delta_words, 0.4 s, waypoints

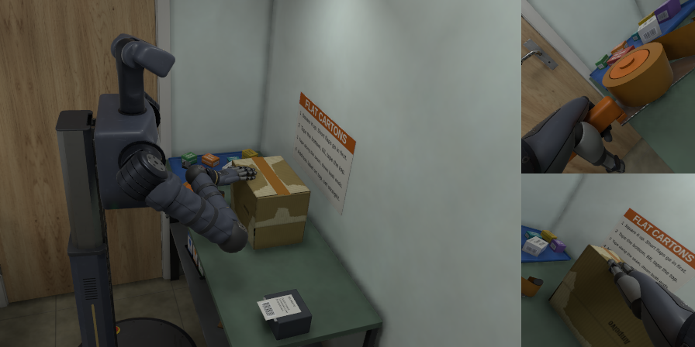R -28 976 1556, 33 90 29, 67 -44 60, 30, tips 56 104 74, 27 143 97, 4 153 102, -18 145 98, -40 122 86. L -293 1177 1718, 0 97 26, 6 26 -96, 19, tips 11 5 124, 19 -30 99, 5 -27 85, -8 -23 84, -18 -27 82. Base. Camera 1153, 4 50 87, 100 -8 0

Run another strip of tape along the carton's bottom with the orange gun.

R down 8 near 1 tipnear 2 tipleft 2 close 15t501500500i500495505m499494507r500496504l500503496 L right 1 tipaway 0 close 6t503488500i500500491m500496493r499497493l503499493
